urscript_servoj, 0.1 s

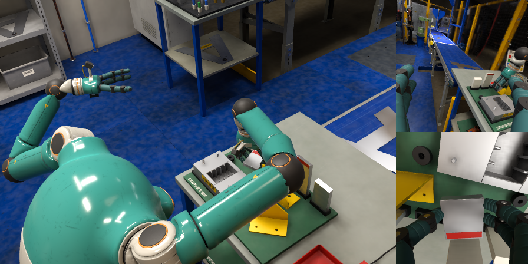R joints 114 33 -83 85 -88 80 149, 525 29 92, 16 1 -99, -29 96 -3, 51, tips 0 -33 145, 12 35 146, -12 35 147. L joints -23 39 79 137 -59 53 -106, 294 430 304, 92 -38 -6, -36 -91 19, 126, tips 0 75 145, 12 -74 147, -12 -74 147. Torso joints 441. Base. Camera -90 -722 1038, 37 67 -64, 84 -54 -8
servoj([1.9970, 0.5823, -1.4572, 1.4827, -1.5435, 1.3969, 2.6032]) # right
rq_move(151) # right
set_thumb([0.000, -0.033, 0.145]) # right
set_index([0.012, 0.035, 0.146]) # right
set_middle([-0.012, 0.035, 0.147]) # right
servoj([-0.4071, 0.6841, 1.3785, 2.3965, -1.0345, 0.9239, -1.8432]) # left
rq_move(0) # left
set_thumb([0.000, 0.075, 0.145]) # left
set_index([0.012, -0.074, 0.147]) # left
set_middle([-0.012, -0.074, 0.147]) # left
set_torso([0.441])
set_base([0.000, 0.000, 0.0000])

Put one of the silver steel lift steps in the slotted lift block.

servoj([2.0209, 0.6966, -1.4481, 1.7148, -1.6758, 1.3094, 2.5627]) # right
rq_move(180) # right
set_thumb([0.000, -0.003, 0.134]) # right
set_index([0.012, 0.008, 0.139]) # right
set_middle([-0.012, 0.007, 0.140]) # right
servoj([-0.4079, 0.6836, 1.3781, 2.3975, -1.0356, 0.9238, -1.8425]) # left
